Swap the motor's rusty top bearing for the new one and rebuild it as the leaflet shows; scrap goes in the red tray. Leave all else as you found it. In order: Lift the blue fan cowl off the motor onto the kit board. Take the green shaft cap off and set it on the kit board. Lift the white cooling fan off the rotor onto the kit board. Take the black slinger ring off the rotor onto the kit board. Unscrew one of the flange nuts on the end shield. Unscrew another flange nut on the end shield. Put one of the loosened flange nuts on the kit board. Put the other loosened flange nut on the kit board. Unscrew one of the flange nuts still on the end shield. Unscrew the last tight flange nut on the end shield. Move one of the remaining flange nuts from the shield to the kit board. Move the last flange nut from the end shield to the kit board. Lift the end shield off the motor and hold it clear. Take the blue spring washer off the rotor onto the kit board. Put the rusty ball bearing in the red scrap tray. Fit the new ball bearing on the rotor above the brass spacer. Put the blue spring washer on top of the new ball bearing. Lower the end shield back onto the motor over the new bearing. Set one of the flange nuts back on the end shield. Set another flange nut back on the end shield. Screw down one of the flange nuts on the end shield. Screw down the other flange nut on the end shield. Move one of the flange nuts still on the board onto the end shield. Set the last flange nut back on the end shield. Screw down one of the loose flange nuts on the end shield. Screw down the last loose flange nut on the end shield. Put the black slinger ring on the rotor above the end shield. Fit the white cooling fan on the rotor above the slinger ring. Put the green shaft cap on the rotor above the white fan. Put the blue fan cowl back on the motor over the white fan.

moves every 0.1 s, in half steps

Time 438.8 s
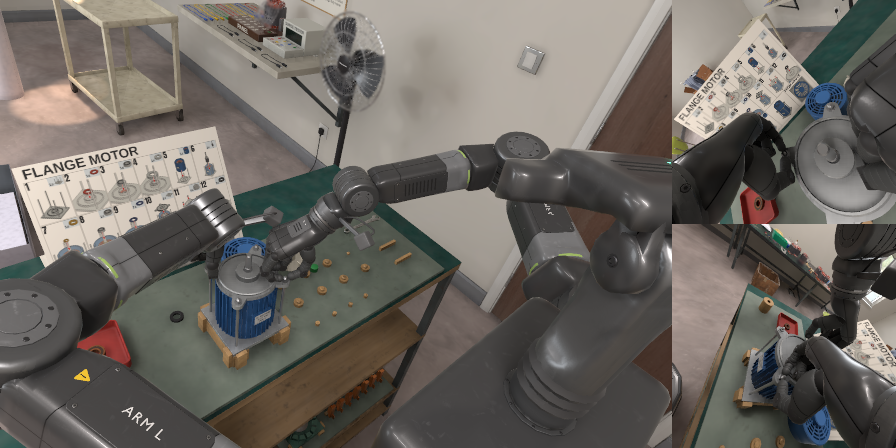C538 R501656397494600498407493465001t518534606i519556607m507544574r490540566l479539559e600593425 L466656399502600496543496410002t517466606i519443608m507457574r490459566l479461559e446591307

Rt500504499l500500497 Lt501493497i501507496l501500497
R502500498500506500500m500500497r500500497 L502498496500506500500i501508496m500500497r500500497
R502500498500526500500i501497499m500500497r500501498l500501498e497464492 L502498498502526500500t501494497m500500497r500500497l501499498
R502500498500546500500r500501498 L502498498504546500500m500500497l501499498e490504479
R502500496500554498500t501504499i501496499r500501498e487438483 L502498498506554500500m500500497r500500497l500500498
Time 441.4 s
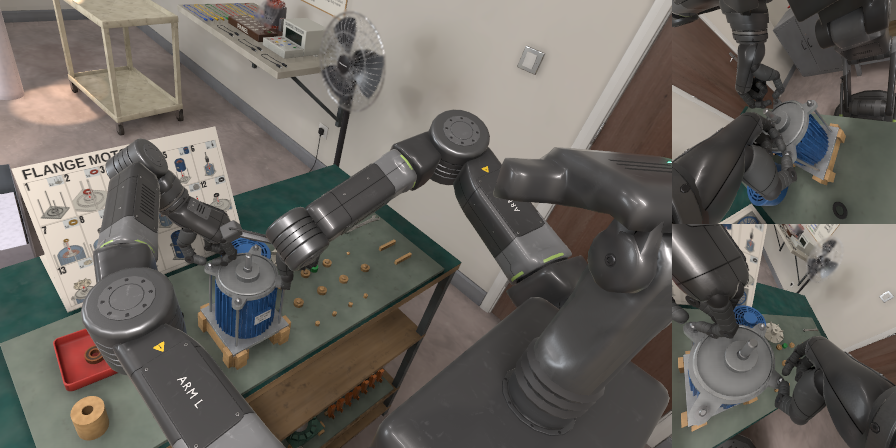C538 R503653397500600500509500600003t515533606i519557608m507545563r490543556l478541551e564582412 L467653400507600500400507500003t520467606i519442608m507455563r490458556l478458551e461611332

R515450517506472504500t501497500i499505500m500499504r500498503l500499502e549466512 L466460499496472502500t498502500i499495500m500501506r500500504
R526456532511452507500t501499500m500499506r500499503l501498505e578472526 L444478502494450502500r500503504l501502505
R531462545515440509500t502500500r500498507e602480534 L444512502494438500500m500500506r500501506l501501503
R530466549515438509500i500501500m499500506r500500504e616490533 L458546503494436500500m499500506l500501503
R530466547515438509500m499500506r500500502l500500502e626502530 L470580502494438500500r500500504l500501504e454540442
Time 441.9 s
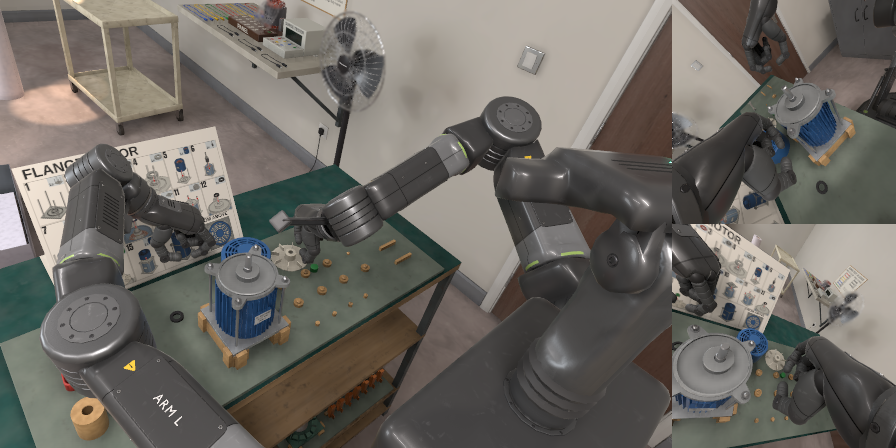C538 R509643408491599509465488593006t517532606i518562608m506544570r490541562l479539556e584576417 L455656401508600498410506456006t518468606i518437608m506456572r490459563l478460555e455610324

R530466547515438509500r500500502l500500502e634516527 L476598500494440502500t499500500m500500503
R532464547515436511500m500500502e639524515 L482604499494440502500r500500502l501500504
R532466547515438511500m500500501r500500502l501500502 L486602499494438500500m500500501
R532464549515436511500r500500502 L488596501496438500500
R530468549515438509500 L488590499496440500500
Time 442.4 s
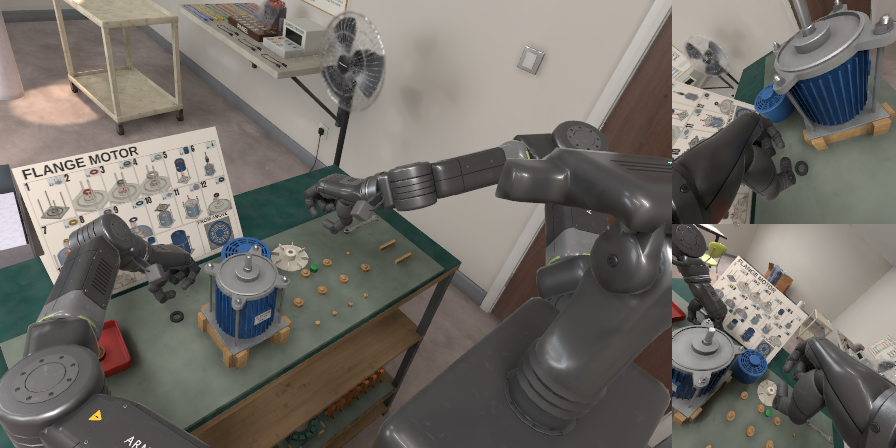C538 R516635420476596513423473557006t517532606i518562608m506543574r490541565l479539559e619582421 L450681402509600496446502416006t518468606i518437608m506457574r490460566l479461560e447622311

R529470544513444509500l500500501 L490574499496452500500
R523472538511452507500r500499501 L492556499498464502500
R512480523508470505500 L494530500500480502500
hold
hold
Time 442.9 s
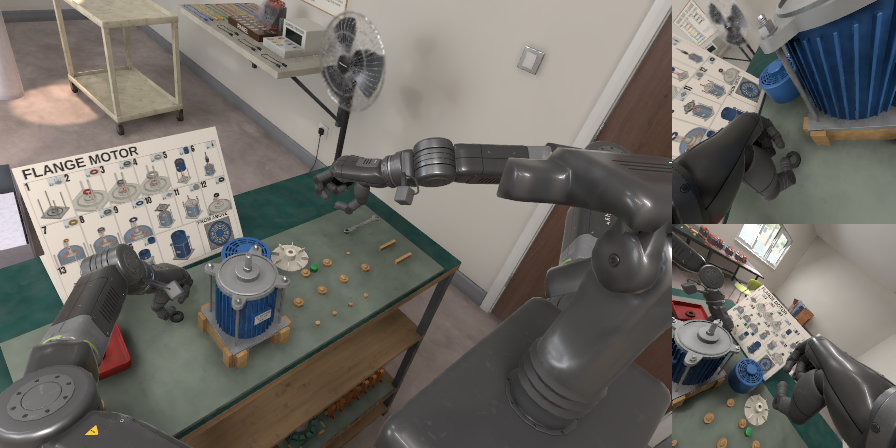C538 R519630427468594512411466532006t517532606i518562608m506543574r490540566l478539560e635588418 L449691402510599497466500406006t518468606i518437608m506457574r490460566l479461560e446626307

R500500496500500500500 L500498496500500500500
hold
hold
Rt500499501i500501502m500500501
Rt501493508i499510511m500500509
Rt501478517i500525517m499513533
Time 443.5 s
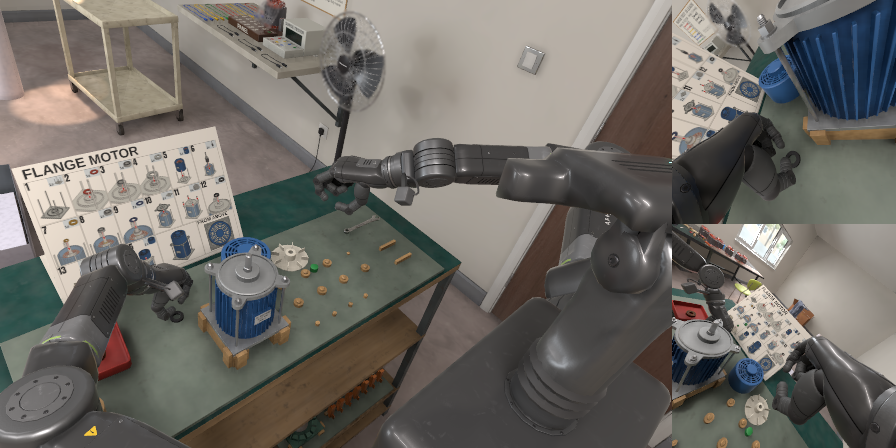C538 R519630427468594512411466532009t517530608i518565612m506543576r490540566l478539560e635588418 L449691402510599496466500406006t518468606i518437608m506457574r490460566l479461560e446626307

Rt501465517i503536514m498542548
Rt500466509i506531505m500555540
Rt497477500i505515500m501545518
Ri504507498m502527502
Rm501513499
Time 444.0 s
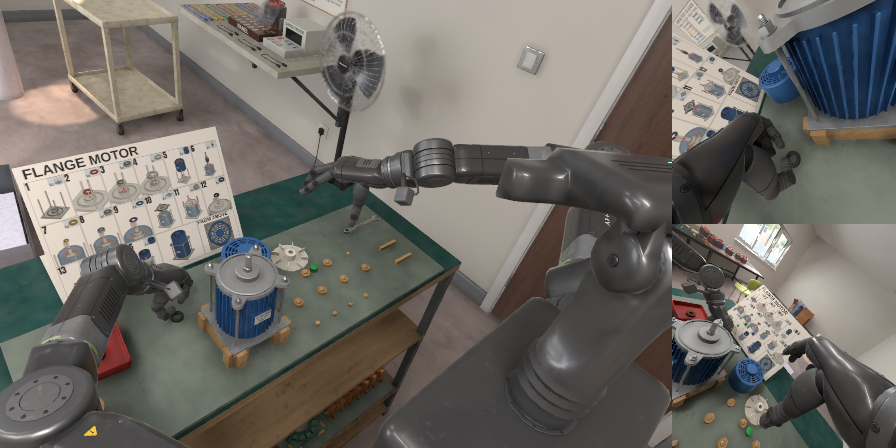C538 R519630427468594512411466532096t516490624i523604625m506599626r490540566l478539560e635588418 L449691402510599496466500406006t518468606i518437608m506457574r490460566l479461560e446626307

hold
Rt499499500
Lt500504500i500497499
Lt499509501i499492499
Lt499508500i499491500
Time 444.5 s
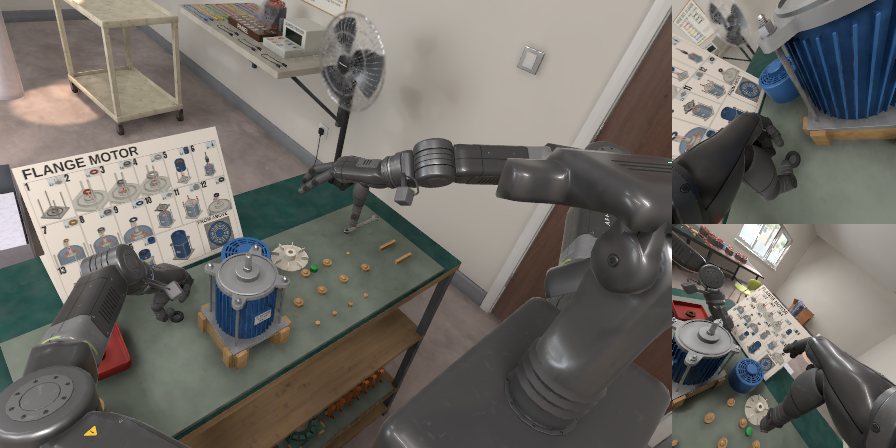C538 R519630427468594512411466532096t515488623i524606624m506606625r490540566l478539560e635588418 L449691402510599496466500406015t517474607i518432607m506457574r490460566l479461560e446626307

Lt499506500
Lt500503500
hold
L500500498
L500510498
L500522498e506506506
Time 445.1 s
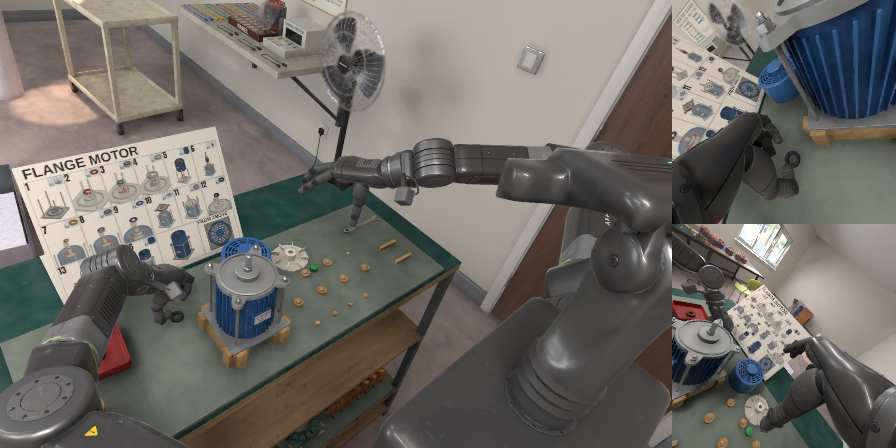C538 R519630427468594512411466532096t515488623i524606624m506606625r490540566l478539560e635588418 L449692402510599496466500406021t517478607i517428608m506457574r490460566l479461560e446627308

L500530496
L500530496
L502526496
L502518498
hold
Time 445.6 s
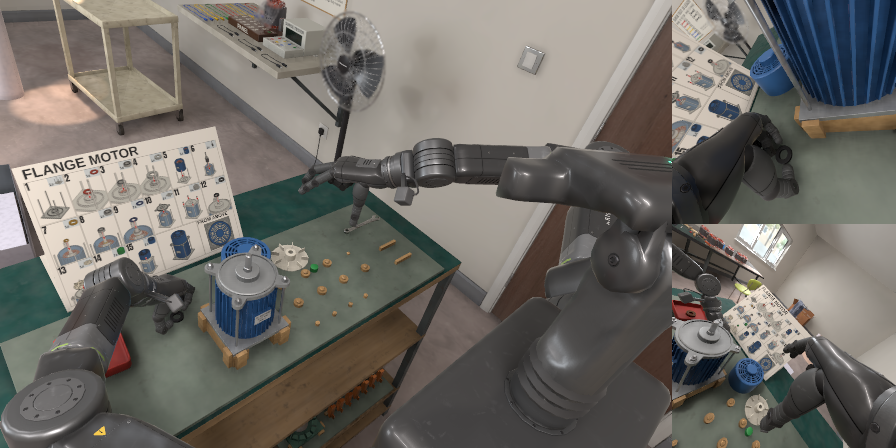C538 R519630427468594512411466532096t515488623i524606624m506606625r490540566l478539560e635588418 L449700402510599496466500406021t517478607i517428608m506457574r490460566l479461560e448630309

hold
hold
Lt500497500i500503500
L500498498t500495500i500505500
hold
Li500505500
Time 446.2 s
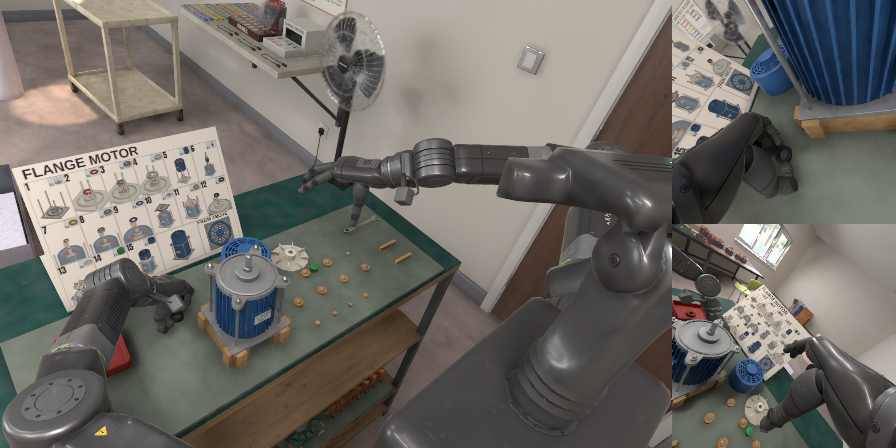C538 R519630427468594512411466532096t515488623i524606624m506606625r490540566l478539560e635588418 L449700402510599496466500406015t517475606i517433608m506457574r490460566l479461560e448630309

Lt500498500i500505500
Lt500498500
Lt500501500i500501500
Lt500499499i500502499m500500499r500500499l500500499
Lt501497498i501504498m500500497r500500497l500500497
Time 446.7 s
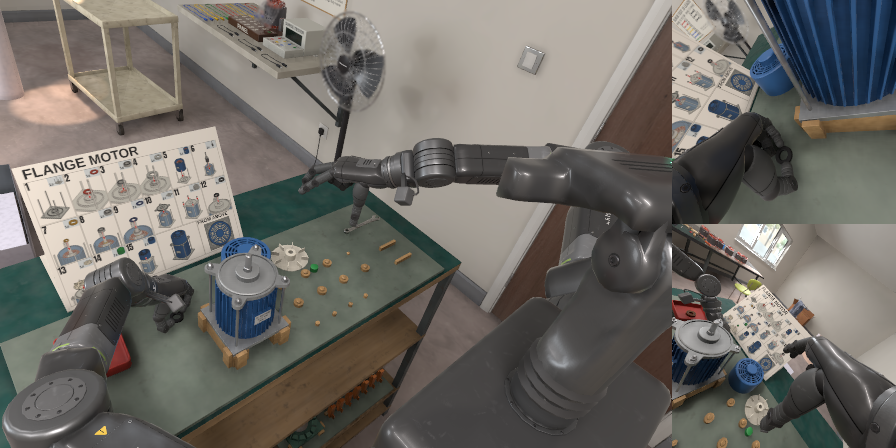C538 R519630427468594512411466532096t515488623i524606624m506606625r490540566l478539560e635588418 L449699402510599496466500406014t517474606i517435608m506457573r490460565l479461559e448630309

L500496496l501500497
L500488496t500495499i501505498m500500497r500500497
L500478498m500500497r500500497l501499498
L500470498m500500497l500500498
L500468498m500500497r500500497l500500498
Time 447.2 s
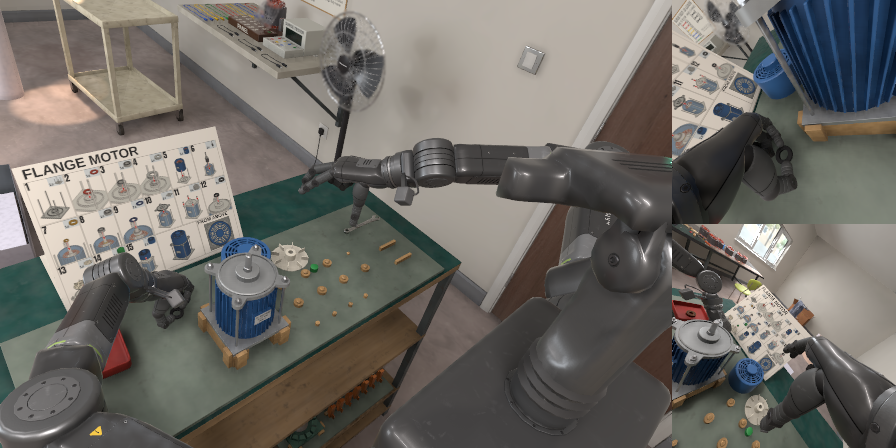C538 R519630427468594512411466532096t515488623i524606624m506606625r490540566l478539560e635588418 L449695402510599496466500406012t517473607i518435608m506456568r490460561l479460555e447628308

L500478498m500500497r500500497l500500498
L500490498
Lm500500497r500499497l500499498
hold
hold
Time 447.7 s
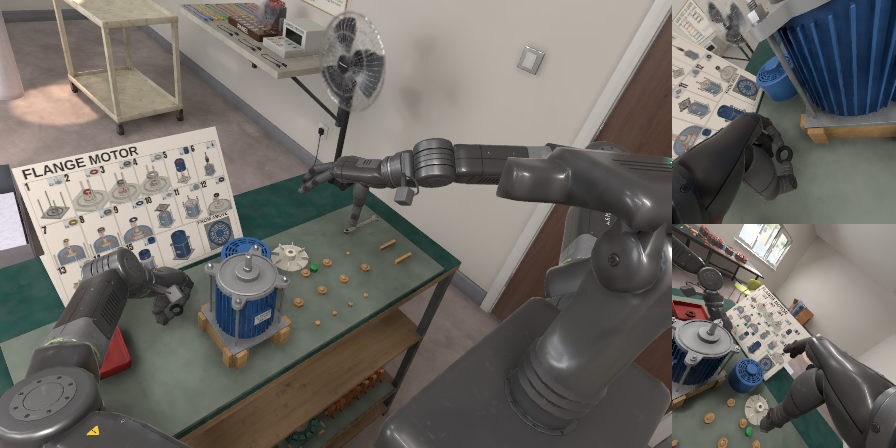C538 R519630427468594512411466532096t515488623i524606624m506606625r490540566l478539560e635588418 L449694402510599496466500406012t517473607i518435608m506456564r491459557l479459552e446627308

R493520509498502496500t500505501i500490501m500494500e486494505 L502488498500498500500m500499498r499499499l500499499
R486544523497506492500t500511501i500485501m500488500e471498512 L504478496500494500500
R479566536495510490500t500512501i500485501m500487500e457500517 L506466496500492500500
R477578542493512487500t500513500i500488500m500488500 L508458497500490500500r500498499l500499499
R474584546493512485500t500512500i500487500m500488500 L510444497500488500500e487456487
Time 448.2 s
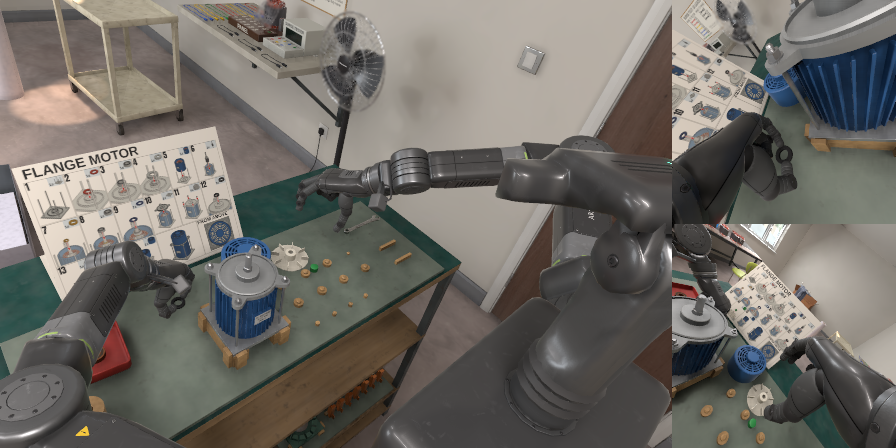C538 R515645435477597509411476539071t515503624i524587625m506591625r490540566l478539560e627588421 L450686402510599497472500404013t517473607i518435608m506455563r490457556l478458551e444623306

R474584544493512485500t500513500i500488500m500488500 L512434495500486500500
R474584544493512485500t500513500i500488500m500488500 L516424495500484500500
R476584546493512487500t500512500i500495500m500488500 L518420495500482500500
R476582546493512487500t500510500i500495500m500490500 L518416495500482500500
R476584546495514486500t500502500i500496500m500495500e427524510 L518416495500480500500e495440490
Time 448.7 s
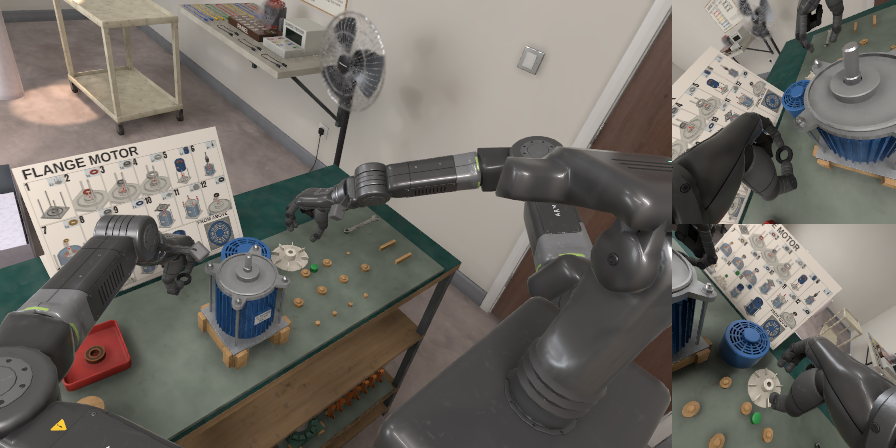C538 R509668447491600504414490550038t515520624i524574625m506573625r490540566l478539560e610594425 L454667401510600499487500401013t517473607i518435608m506455563r490457556l478458551e441609301

R477578542495512488500t500502500m500497500e429528506 L520420496500482498500e497438492
R479570538495510488500i500499500e441546505 L524418496500482498500e502440494
R486554531497508492500t500507499i499497499m500496499r500500498l501500499 L533422493500480500500e504450496
R488540521498506494500t501500500i500499500m501500500r501500500l501500500 L545426493500480500500e508444497
R493520511t500505500i500497500m500498500r500500499l500500499 L557438490500480500500e512446503
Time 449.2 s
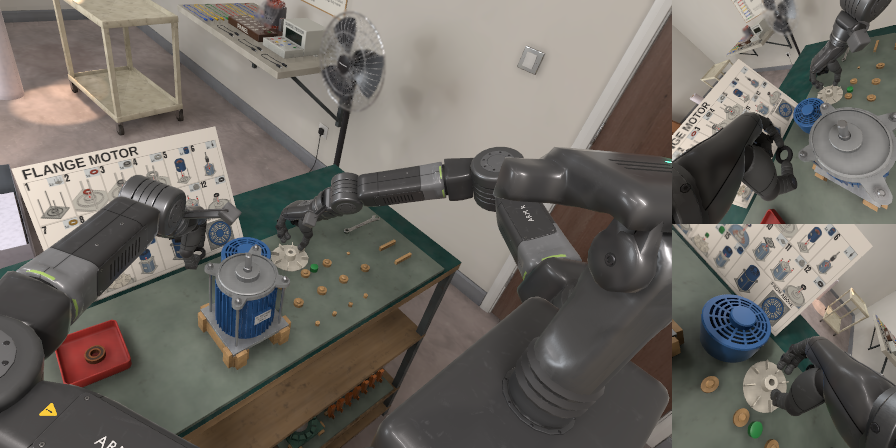C538 R505684456500600500417500556032t515523624i524570625m506570625r490540565l479539559e596602426 L463648400511599501505500400013t517473607i518435608m506455563r490457556l478458551e442594299

R498506502500502498500t500499501i500501501m500501501r500500501l500500501 L565446491500480500500
Ri500501500 L571460490498480500500
Rt500498500 L573470490498482500500
L565486491500484500500
L555498492500484500500
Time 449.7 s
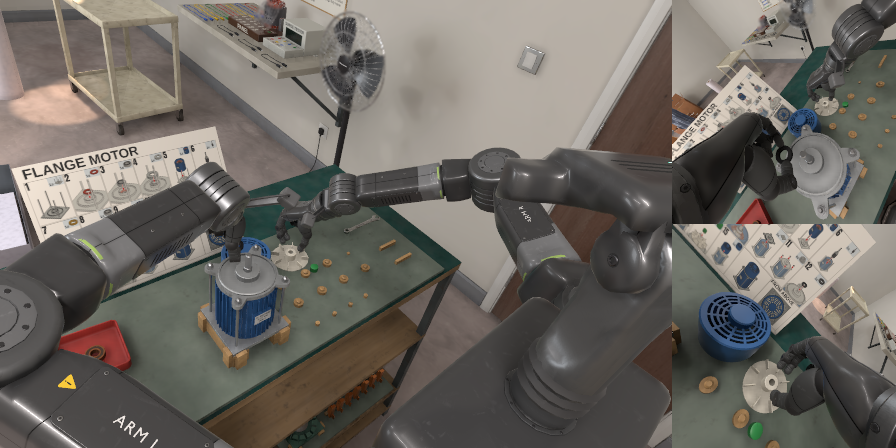C538 R505684456500600500418500557033t515523624i524570625m506571626r490540566l479539560e595603426 L480640398510599502521500402013t517473607i518435608m506455563r490457556l478458551e446583301

R500496498 L541508493500486498500
L527512494500492500500
R500496498 L514508495500496500500
hold
hold
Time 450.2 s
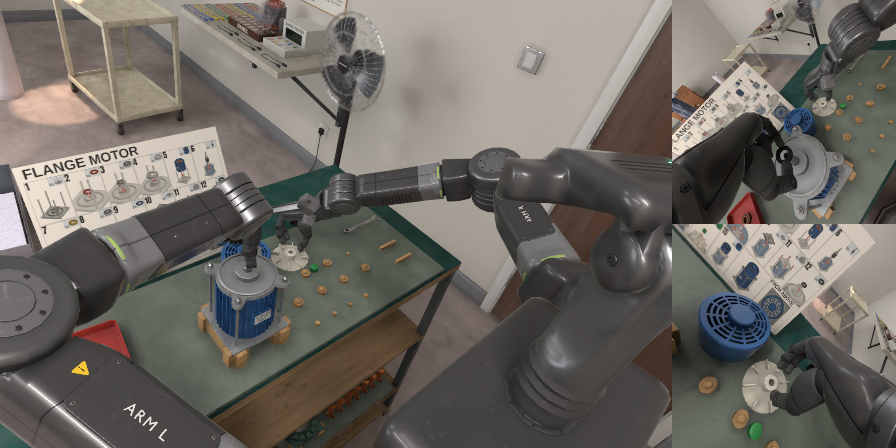C538 R505684456500600500418500557033t515523624i524571625m506571626r490540566l479539560e595603426 L485643398510599503526500404013t517473607i518435608m506455563r490457556l478458551e447582304

Lt501496497i501505499
hold
hold
hold
R500496496
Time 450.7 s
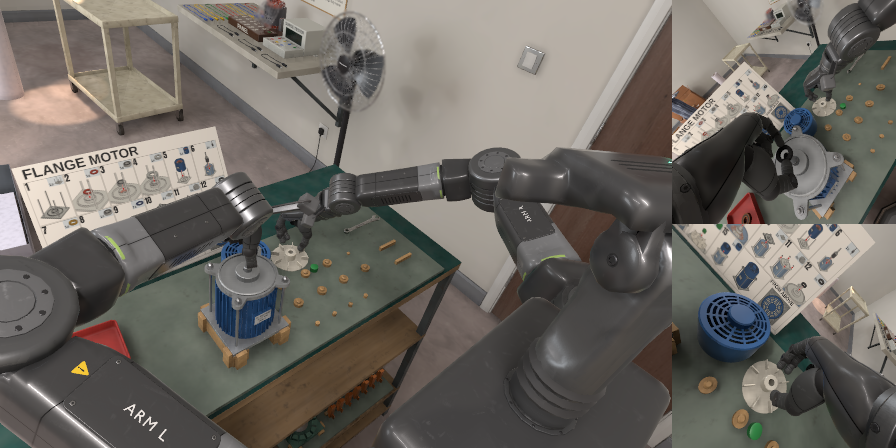C538 R505684456500600500418500557033t515523624i524571625m506571626r490540566l479539560e595603426 L485642398510599503526500404012t518472606i518434609m506455563r490457556l478458551e447582304

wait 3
L500500496
L498504496
L498510496
L500512496
hold
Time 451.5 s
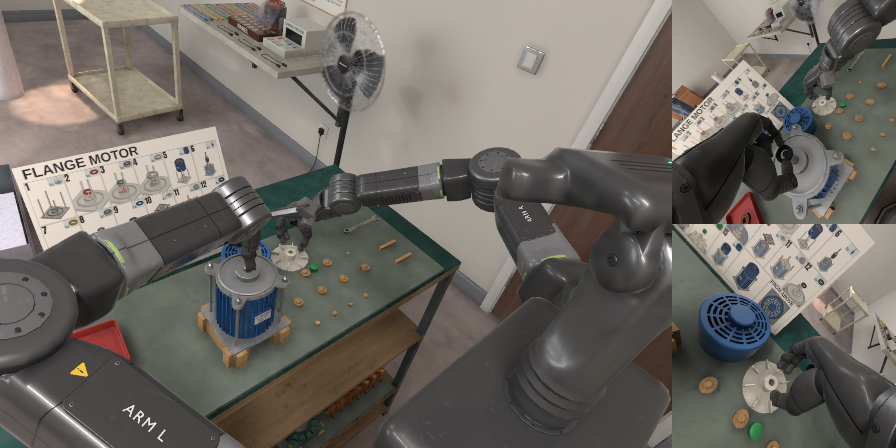C538 R505684456500600500418500557033t515523624i524571625m506571626r490540566l479539560e595603426 L484644398510599503526500403012t518472606i518434609m506455563r490457556l478458551e447583304

L500502498
L500498498
hold
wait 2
L500510498
L500522498e502504506
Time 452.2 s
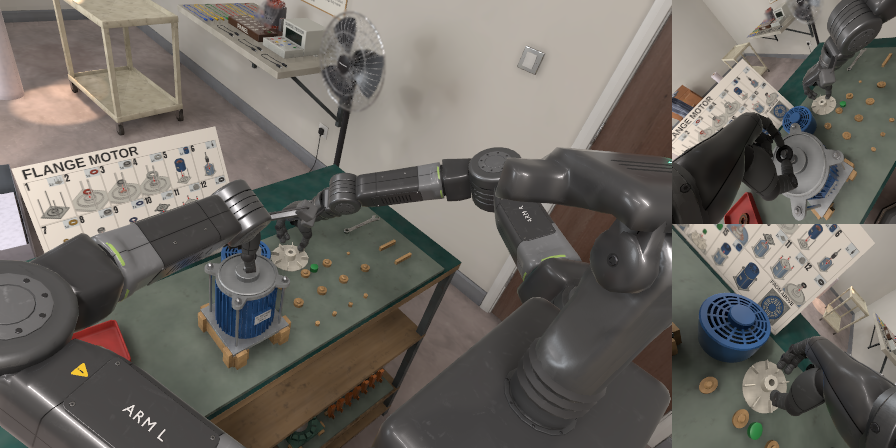C538 R505684456500600500418500557033t515523624i524571625m506571626r490540566l479539560e595603426 L484646398510599503526500404012t518472606i518434609m506455563r490457556l478458551e447583304

L500532496
L500530496
L500526498
L500518498t500497499i501507497
L500510496
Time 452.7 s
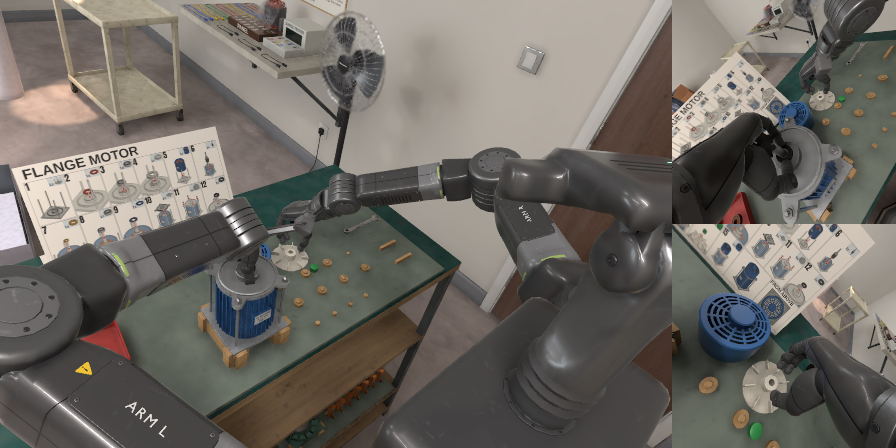C538 R505684456500600500418500557033t515523624i524571625m506571626r490540566l479539560e595603426 L484653398510599503526500403013t518472607i518435609m506455563r490457556l478458551e447586306

hold
hold
hold
R500508498 L500498498t500497498i500504498
R500520498 L500496498t500499499i500502499
R500528496 Lt500501500i500499500
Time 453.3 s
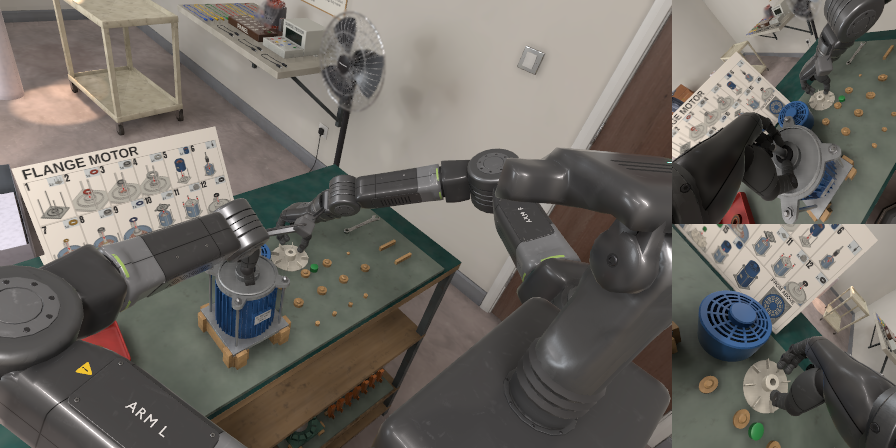C538 R505686456500600500418500557033t515523624i524571625m506571626r490540566l479539560e595604426 L484653398510599503526500404013t518473607i518435608m506455563r490457556l478458551e447586306

R500528496 L500490498t500502500i500499500
R500524496 L500474496t500503500i500498500
R500518496 L496454494502500500500t500503500i500497500m500500501
R500508498 L482436478510502505500t499504500i499494500m500501505r500501502l500500503
L463428461519504510500m500500506r500502506l500501504e482476428
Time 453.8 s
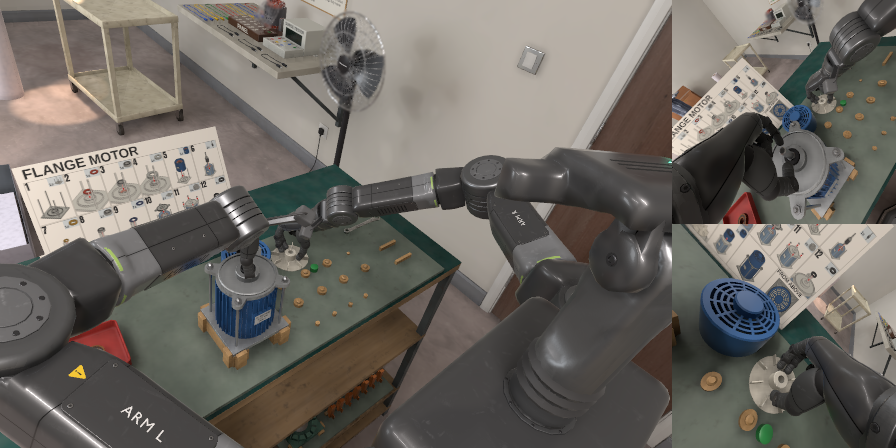C538 R505692456500600500418500557033t515523624i524571625m506571626r490540566l479539560e593608426 L483645397509599505526502403018t518476607i518431608m506456564r490457556l478458551e446583302

L439438439521504512500m500500506r500502504l501503506e474486400
L424456426519504512500m500500506r500502506l500502503e471504383
L414470419519504512500i500500499m500501505r500501505e474522374
L414472421521504512500r500501505l500500502e482532372
R500498498 L421478428519504510500m500500502r500500502e491536381
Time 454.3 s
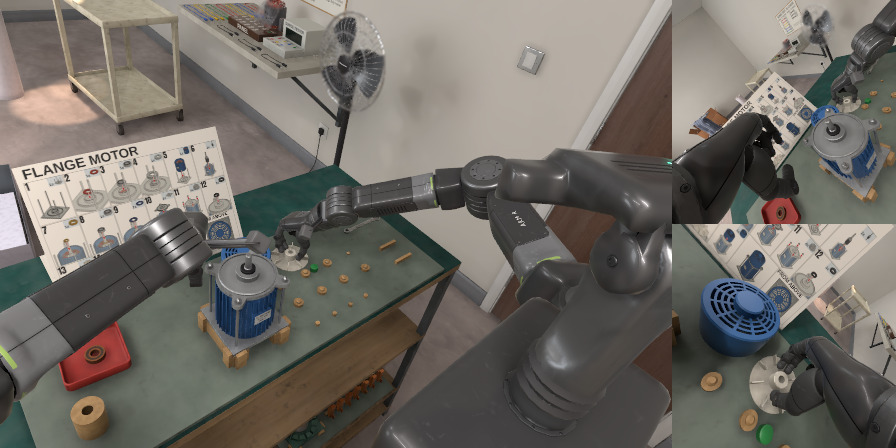C538 R505692456500600500418500557033t515523624i524571625m506571626r490540566l479539560e593608426 L463634380499597524521523405021t517478607i517428608m506457573r490460565l478460557e440585272

L433480437515504509500r500500501
L448482450511504507500l501500501
L463486463510502505500
L479492480
L494496494502500502500l500501501
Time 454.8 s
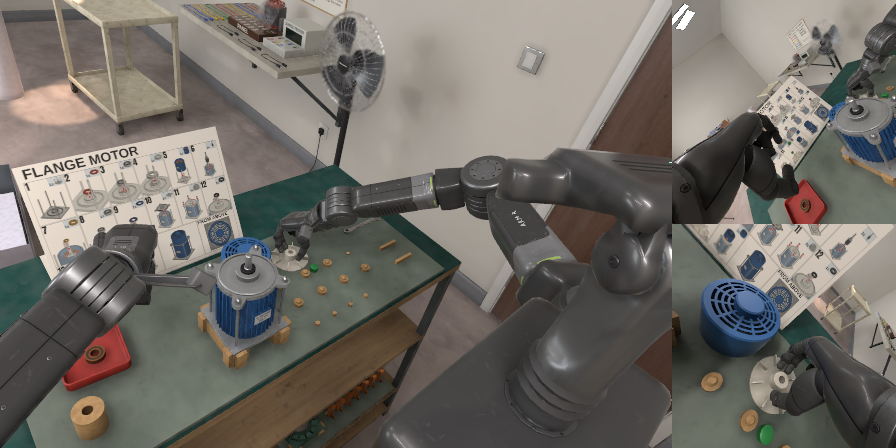C538 R505692456500600500418500557033t515523624i524571625m506571626r490540566l479539560e593608426 L450630368494594534517534408021t517478607i517428607m506456574r490460566l479460559e440592252

hold
hold
hold
hold
hold
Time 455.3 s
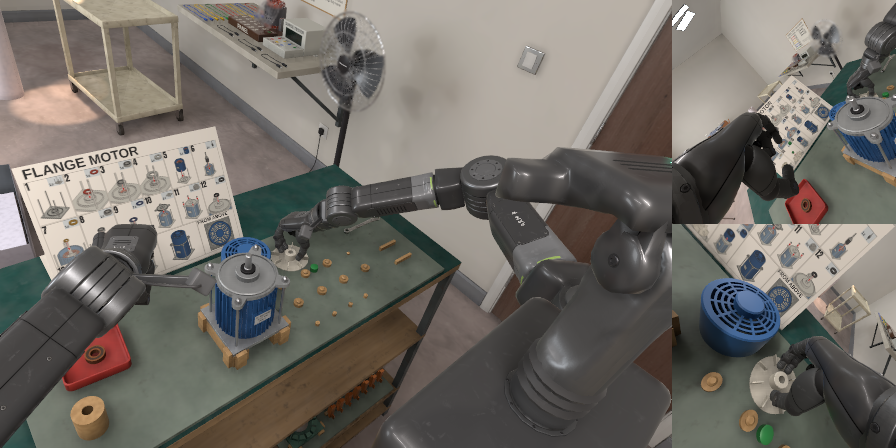C538 R505692456500600500418500557033t515523624i524570625m506571626r490540566l479539560e593608426 L450630368494594534517534408021t517478607i517428607m506456574r490460566l479461559e440592253

L504496498
hold
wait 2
Rt500506500i500496500m500495500
R502500500
Ri500496500m500494500
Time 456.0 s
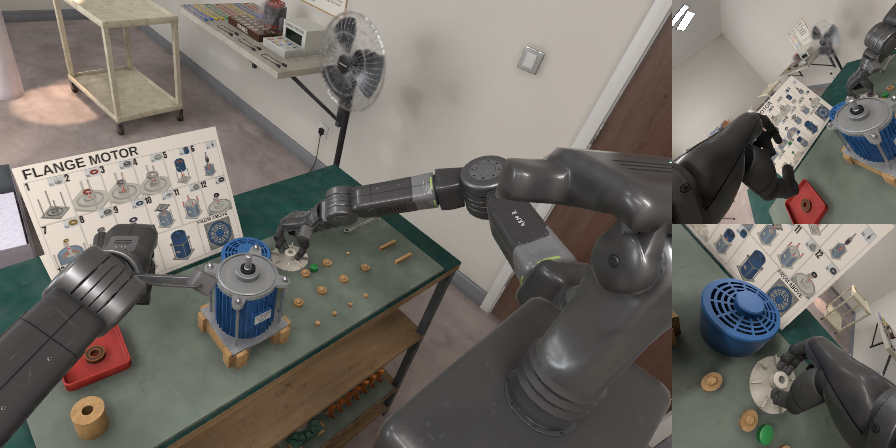C538 R505692456500600500418500557026t515527624i524568625m506567626r490540566l479539560e593608426 L451630368494594534517534408021t517478607i517428607m506456574r490460566l479461559e440592253

R502502498t500505500i500496500m500494500
R502502498t500499500i500496500m500499499
R502504498t500499500i500495500m500500499
Rt500505499i500499500m500496499
Rt501514497i499497499m500492498r500500498l500500498
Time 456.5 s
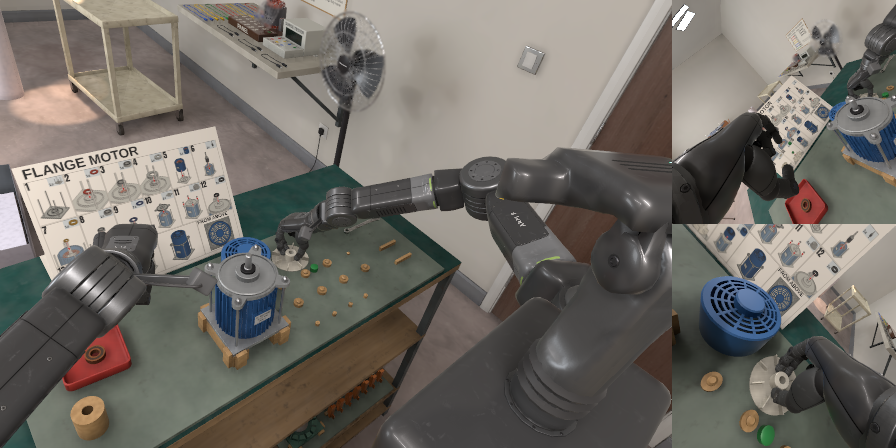C538 R505693456500600500418500557023t515527625i524563626m506565625r490540566l479539560e593608426 L451630368494594534517534408021t517478607i517428607m506456574r490460566l479461559e440592253

Rt502519495i499495498m500490497r500500497l501500497
R502496498i499494498
R502484500i499493498r500500497l501501497
R502470500t501517495r500500497
R500454500500500502500l500500498
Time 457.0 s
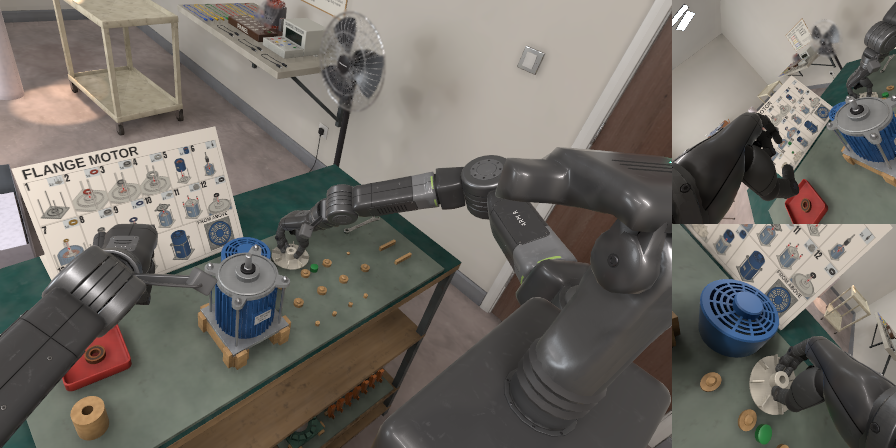C538 R505690456500600500418500557020t516529624i524564625m507565626r490540562l479540556e594607426 L451630368494594534517534408021t517478607i517428607m506456574r490460566l479461559e440592253

R502452498r500500497l500500498
R502466498
Rr500501497l500501498
hold
R500496500r500501498l500501498
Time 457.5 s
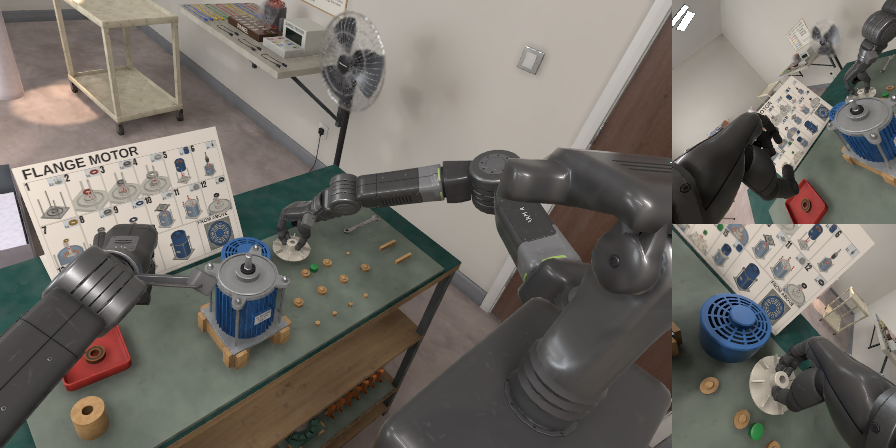C538 R505684456500600500418500557020t516529624i524564625m507565626r490541558l479541553e596604426 L451630368494594534517534408021t517478607i517428607m506456574r490460566l479461559e440592253

hold
R500484496e498486500
R501466490r499501499l500501499
R495440482
R492420471
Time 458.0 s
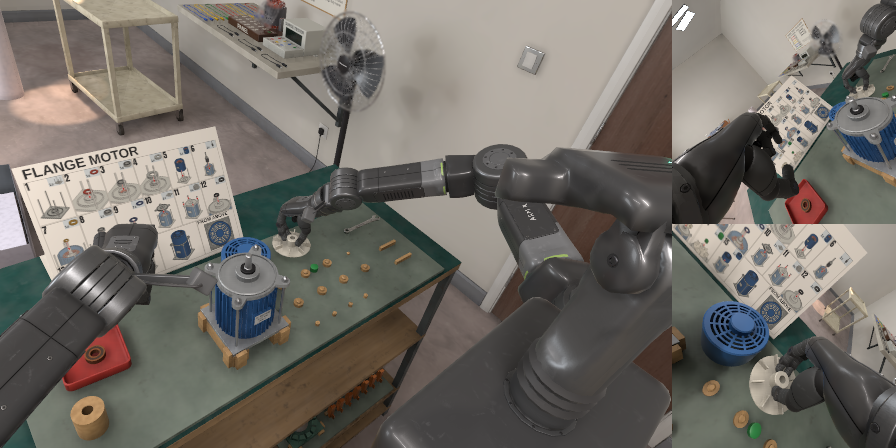C538 R504678454500600500418500557020t516529624i524564625m507565626r490542557l478542551e596600426 L451630368494594534517534408021t517478607i517428607m506456574r490460566l479461559e440592253

R487408459r500501499e509450493
R484404447e499444490
R481406436t501518495m499490497
R479410432t501520493i499491497m499489496r500501500
R478418428t501522492i498490497m499488495
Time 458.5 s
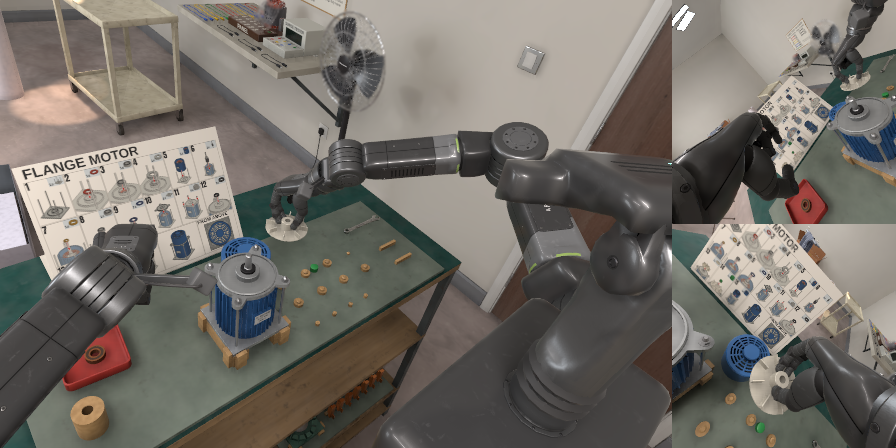C538 R500655441499600500418499557020t516529624i524563625m506564626r490543556l478542551e597587424 L451630368494594534517534408021t517478607i517428607m506456574r490460566l479461559e440592253

R476420424t501523492m500487495
R474430418e472450480
R471438411
R469448403t501519494i499491497m499489496
R470458401t501521493i499490497m499488495
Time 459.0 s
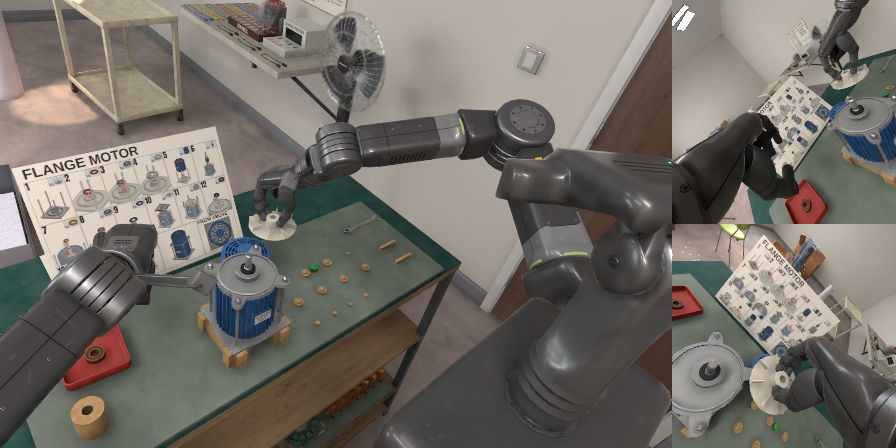C538 R492638419500600500418500557019t515530624i524564625m506565626r490543556l478542551e590576419 L451630368494594534517534408021t517478607i517428607m506456574r490460566l479461559e440592253

R469468405t501519494i499491497m499489496e450466472
R473480416t501521493i498490497m500488495e452470472
R479496430t501522492m500487495e458480477
R488510449t501520493i498491497m500488495
R494514469t501516495i499493498m500490496
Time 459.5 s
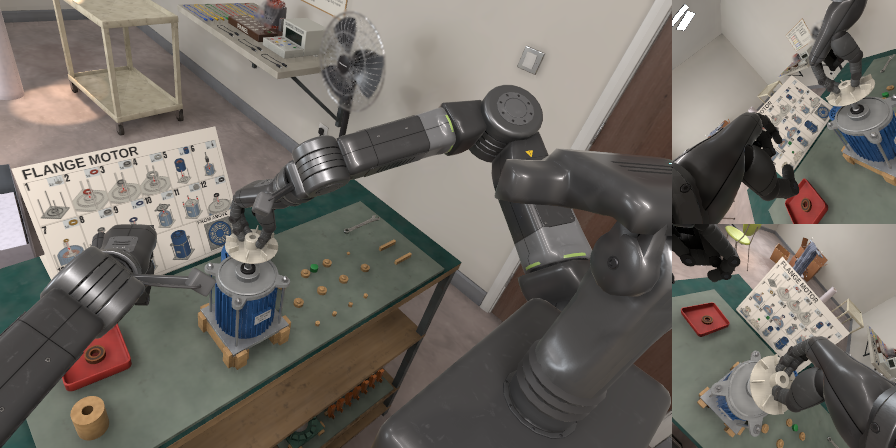C538 R485635399500600500418500557019t515530624i524563625m506565626r490543556l478542551e579570413 L450630368494594534517534408021t517478607i517428607m506456574r490460566l479461559e440592253

hold
R502500498
hold
hold
hold
hold
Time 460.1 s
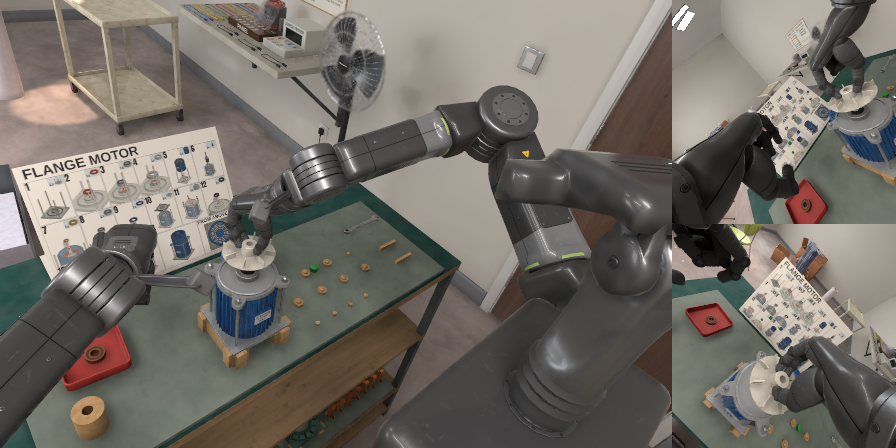C538 R485636397500600500418500557019t515530624i524563625m506565626r490543556l478542551e578570412 L450630368494594534517534408021t517478607i517428607m506456574r490460566l479461559e440592253

hold
R506498502
hold
hold
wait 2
R502502500
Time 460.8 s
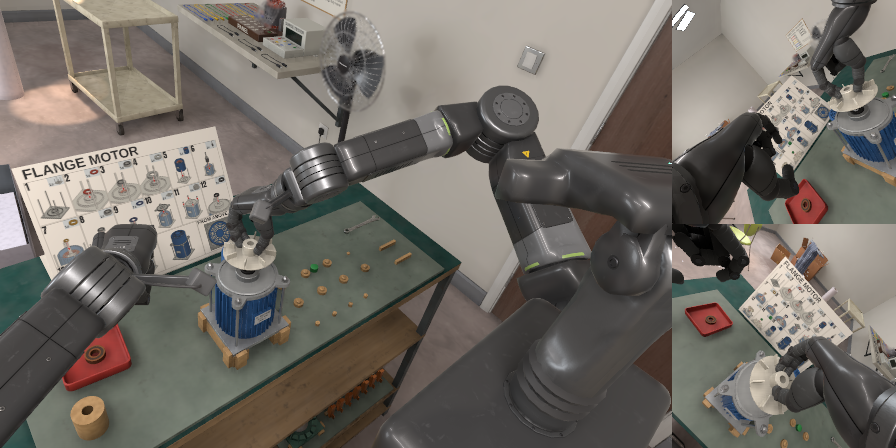C538 R485636398500600500418500557019t515530624i524563625m506565626r490543556l478542551e578570413 L450630368494594534517534408021t517478607i517428607m506456574r490460566l479461559e440592253

R502510500
R504514500
R504510498
hold
hold
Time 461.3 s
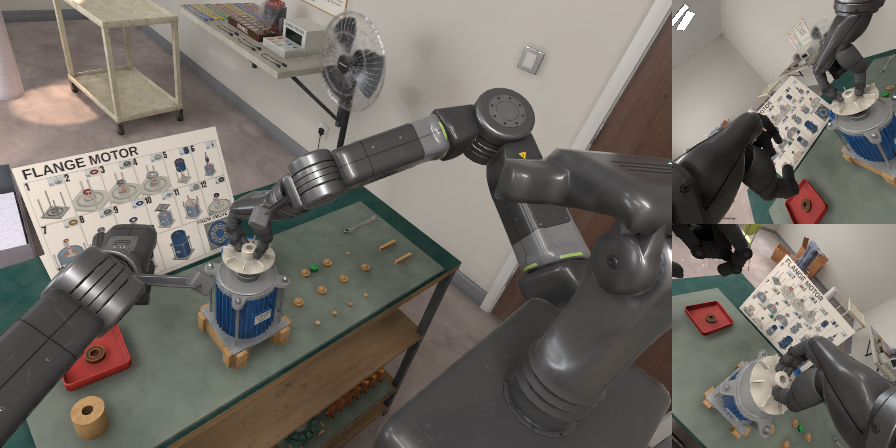C538 R485639398500600500418500557019t515530624i524563625m506565626r490543556l478542551e577571413 L450630368494594534517534408021t517478607i517428607m506456574r490460566l479461559e440592253

hold
R504508500
R504520500
R504526500
R504524500
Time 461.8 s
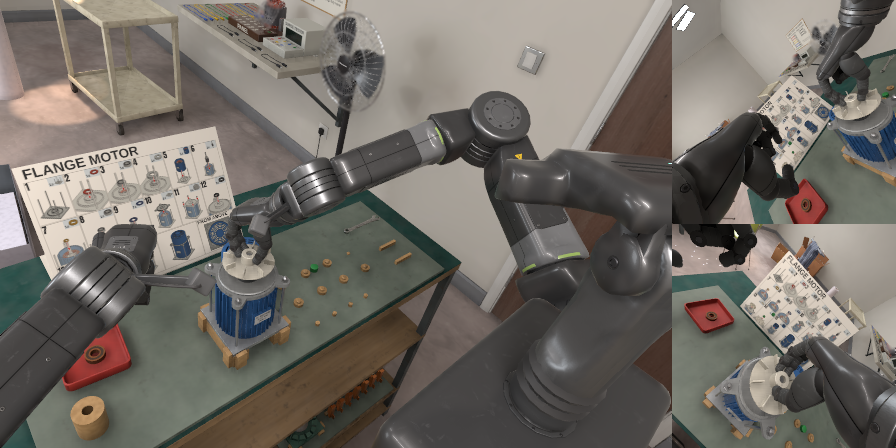C538 R485643398500600500418500557019t515530624i524563625m506565626r490543556l478542551e577573414 L450630368494594534517534408021t517478607i517428607m506456574r490460566l479461559e440592253

R504516500
R504508500
R504502500
R504504500
R504506500
